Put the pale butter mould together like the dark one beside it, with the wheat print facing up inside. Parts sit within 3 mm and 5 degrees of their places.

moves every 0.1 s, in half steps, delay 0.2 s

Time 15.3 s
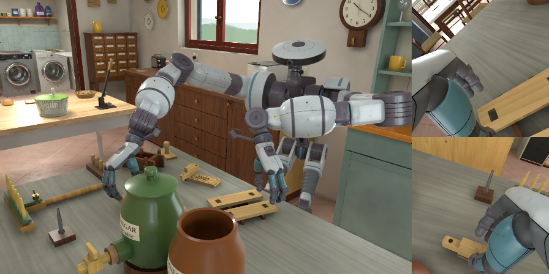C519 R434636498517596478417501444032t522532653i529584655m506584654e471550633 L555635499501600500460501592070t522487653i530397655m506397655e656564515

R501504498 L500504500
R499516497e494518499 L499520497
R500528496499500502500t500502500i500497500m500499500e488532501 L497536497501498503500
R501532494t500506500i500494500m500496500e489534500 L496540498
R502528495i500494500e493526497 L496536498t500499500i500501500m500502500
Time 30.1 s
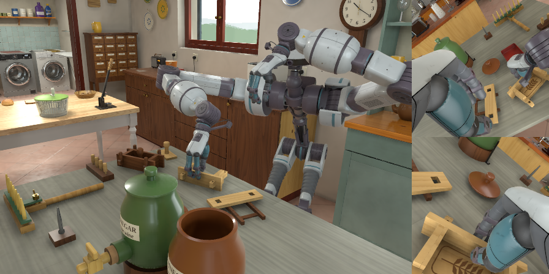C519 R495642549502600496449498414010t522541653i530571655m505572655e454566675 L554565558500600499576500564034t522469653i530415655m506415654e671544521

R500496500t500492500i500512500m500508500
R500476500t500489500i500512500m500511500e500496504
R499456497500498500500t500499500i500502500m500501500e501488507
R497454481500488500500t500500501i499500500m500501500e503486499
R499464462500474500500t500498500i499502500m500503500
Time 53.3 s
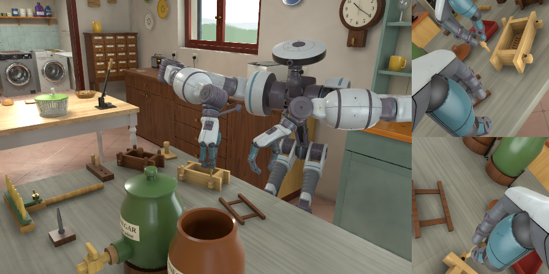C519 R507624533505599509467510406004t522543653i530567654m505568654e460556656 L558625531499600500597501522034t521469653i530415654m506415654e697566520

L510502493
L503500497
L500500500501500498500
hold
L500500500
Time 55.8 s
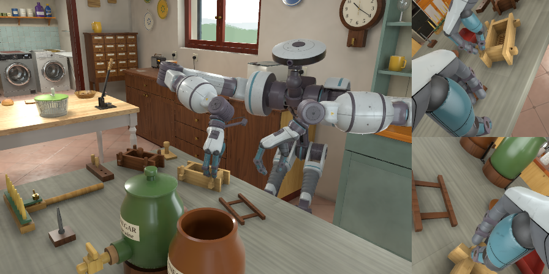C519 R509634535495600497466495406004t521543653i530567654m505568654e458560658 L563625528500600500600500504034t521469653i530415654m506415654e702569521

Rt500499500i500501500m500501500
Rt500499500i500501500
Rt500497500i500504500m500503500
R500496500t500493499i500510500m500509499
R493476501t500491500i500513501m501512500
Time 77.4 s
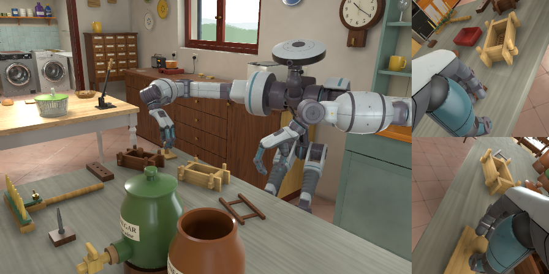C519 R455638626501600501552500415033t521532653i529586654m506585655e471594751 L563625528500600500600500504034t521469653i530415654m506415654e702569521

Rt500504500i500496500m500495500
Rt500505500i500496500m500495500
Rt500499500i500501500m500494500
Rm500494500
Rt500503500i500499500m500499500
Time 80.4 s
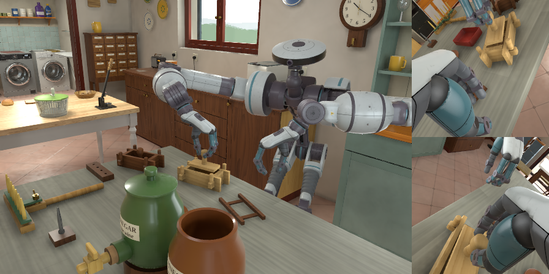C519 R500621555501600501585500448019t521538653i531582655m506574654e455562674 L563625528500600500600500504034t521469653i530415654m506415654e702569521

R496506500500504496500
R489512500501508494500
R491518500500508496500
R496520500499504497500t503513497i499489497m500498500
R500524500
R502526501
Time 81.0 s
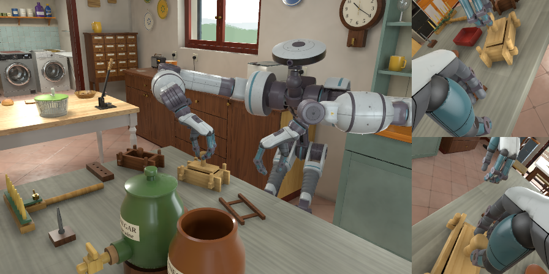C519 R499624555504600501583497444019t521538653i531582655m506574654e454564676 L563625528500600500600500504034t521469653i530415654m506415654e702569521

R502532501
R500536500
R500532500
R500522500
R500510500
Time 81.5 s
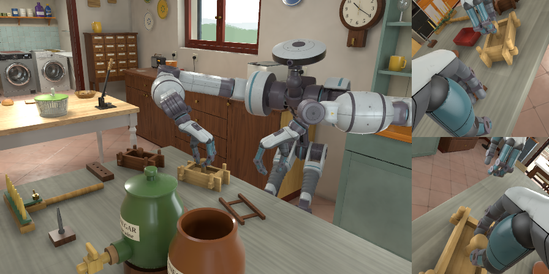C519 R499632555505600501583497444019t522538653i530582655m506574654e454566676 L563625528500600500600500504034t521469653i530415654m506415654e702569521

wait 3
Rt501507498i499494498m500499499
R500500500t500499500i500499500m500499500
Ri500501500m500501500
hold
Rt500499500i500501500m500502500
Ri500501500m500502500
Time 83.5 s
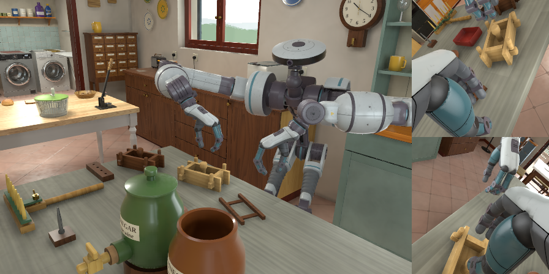C519 R506613561504600500583497444045t522526653i530591655m505591654e455559682 L563625528500600500600500504034t521469653i530415654m506415654e702569521

R522458520
R509480508
R504494502
hold
hold
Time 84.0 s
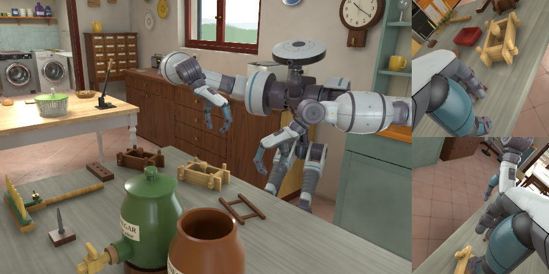C519 R513598568504600500583497444044t522526653i530590655m505591654e456555686 L563625528500600500600500504034t521469653i530415654m506415654e702569521

hold
hold
hold
hold
hold
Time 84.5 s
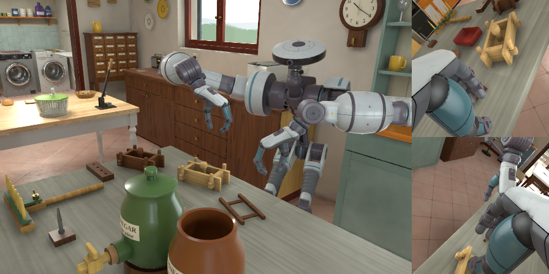C519 R513598568505600500583496444044t522526653i530590655m505591654e456555686 L563625528500600500600500504034t521469653i530415654m506415654e702569521

hold
hold
hold
hold
hold
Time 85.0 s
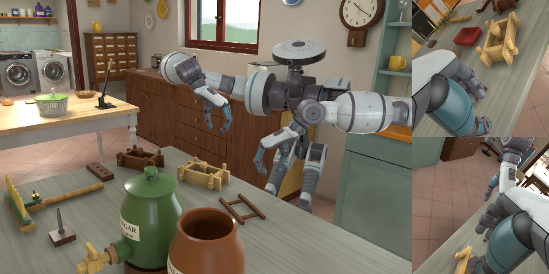C519 R513598568505600501583496444044t522526653i530590655m505591654e456555686 L563625528500600500600500504034t521469653i530415654m506415654e702569521

done
